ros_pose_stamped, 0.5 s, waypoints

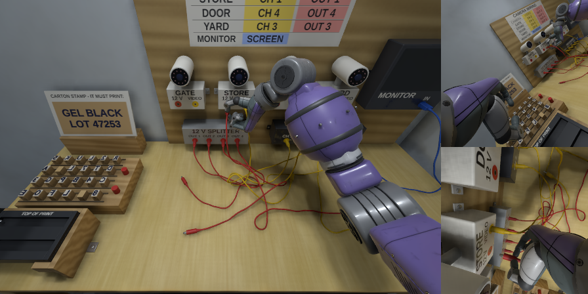R 642 -13 219, 45 85 -25, -6 -26 -96, 1, tips 18 34 107, 19 55 108, 6 45 63, -10 43 55. L 379 459 223, 35 -14 -93, -86 34 -38, 13, tips 17 -27 106, 17 -67 108, 6 -43 74, -10 -40 66. Base. Head 0 43. Camera 177 0 515, 74 0 -68, 0 -100 0
right_pose: {position: {x: 0.6419, y: -0.0131, z: 0.2191}, orientation: {x: -0.775, y: 0.165, z: -0.168, w: 0.587}}
right_gripper: {position: 0.0008}
right_thumb: {thumb_x: 0.0175, thumb_y: 0.0344, thumb_z: 0.1066}
right_index: {index_x: 0.0191, index_y: 0.0554, index_z: 0.1084}
right_middle: {middle_x: 0.0061, middle_y: 0.0449, middle_z: 0.0627}
right_ring: {ring_x: -0.0099, ring_y: 0.0429, ring_z: 0.0554}
left_pose: {position: {x: 0.3791, y: 0.4586, z: 0.2226}, orientation: {x: -0.551, y: 0.812, z: -0.160, w: 0.106}}
left_gripper: {position: 0.0125}
left_thumb: {thumb_x: 0.0171, thumb_y: -0.0275, thumb_z: 0.1062}
left_index: {index_x: 0.0174, index_y: -0.0667, index_z: 0.1079}
left_middle: {middle_x: 0.0064, middle_y: -0.0433, middle_z: 0.0738}
left_ring: {ring_x: -0.0102, ring_y: -0.0402, ring_z: 0.0657}
base: {forward: 0.0000, left: 0.0000, turn_left: 0.000}
head: {pan: -0.001, tilt: 0.742}

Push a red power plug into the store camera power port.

right_pose: {position: {x: 0.6518, y: -0.0131, z: 0.2161}, orientation: {x: -0.776, y: 0.164, z: -0.169, w: 0.586}}
right_gripper: {position: 0.0000}
right_thumb: {thumb_x: 0.0185, thumb_y: 0.0405, thumb_z: 0.1037}
right_index: {index_x: 0.0198, index_y: 0.0495, index_z: 0.1047}
right_middle: {middle_x: 0.0061, middle_y: 0.0442, middle_z: 0.0635}
right_ring: {ring_x: -0.0098, ring_y: 0.0423, ring_z: 0.0560}
left_pose: {position: {x: 0.3790, y: 0.4584, z: 0.2223}, orientation: {x: -0.551, y: 0.812, z: -0.160, w: 0.106}}
left_gripper: {position: 0.0124}
left_thumb: {thumb_x: 0.0171, thumb_y: -0.0274, thumb_z: 0.1062}
left_index: {index_x: 0.0169, index_y: -0.0666, index_z: 0.1077}
left_middle: {middle_x: 0.0064, middle_y: -0.0432, middle_z: 0.0738}
left_ring: {ring_x: -0.0102, ring_y: -0.0402, ring_z: 0.0658}
base: {forward: 0.0001, left: -0.0003, turn_left: 0.000}
